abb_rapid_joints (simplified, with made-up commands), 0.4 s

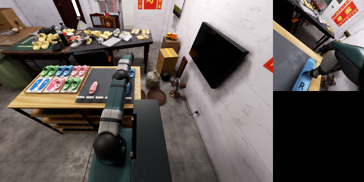R joints 95 72 33 32 0, 5 -816 94, -1 -9 -100, -8 -99 9, 76, tips 15 1 125, 21 93 126, 4 93 125. Torso joints 599. Base. Head -90 50. Camera -60 96 746, 0 -64 -77, -100 0 0
MoveAbsJ [94.9,72.1,33.5,32.3,-0.1], v10, fine, tool0;
g_MoveTo 76.3;
Set_thumb [15.4,1.3,124.6];
Set_index [21.4,92.7,125.7];
Set_middle [4.1,92.6,125.3];
Set_torso [598.9];
Set_base [0.0,0.0,0.0];
Set_head [-90.0,50.0];

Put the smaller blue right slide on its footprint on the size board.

MoveAbsJ [95.5,72.6,33.7,31.7,-0.9], v30, fine, tool0;
g_MoveTo 68.1;
Set_thumb [15.4,4.8,124.6];
Set_index [21.4,90.3,125.7];
Set_middle [4.1,88.1,125.3];
Set_base [-0.1,0.0,0.0];
